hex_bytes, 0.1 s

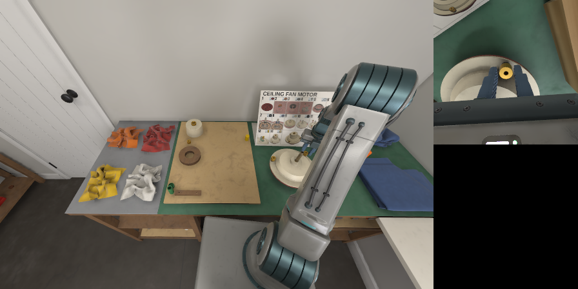R 442 626 476, 0 100 0, 90 0 -43, 26. Base. Camera 717, 0 77 64, 100 0 0

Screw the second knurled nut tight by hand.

8008008007FF80079CC44800800800
